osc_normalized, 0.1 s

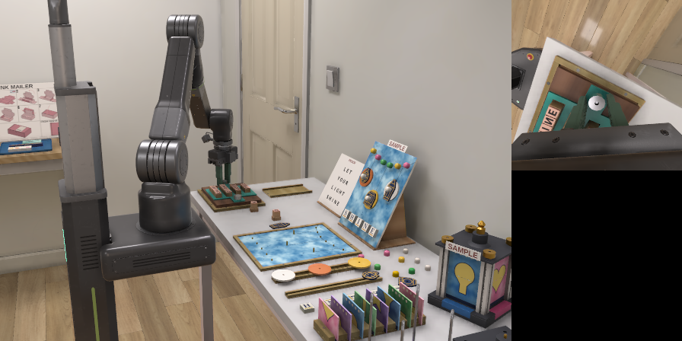R 348 387 42, 0 0 -100, 85 53 0, 31. Base. Camera -216 -1478 653, 33 90 -28, 94 -35 -1

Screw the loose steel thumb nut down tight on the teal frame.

[-0.002, 0.001, 0.002, 0.000, 0.000, 0.356, 0.43, 0.000, 0.000, 0.000]
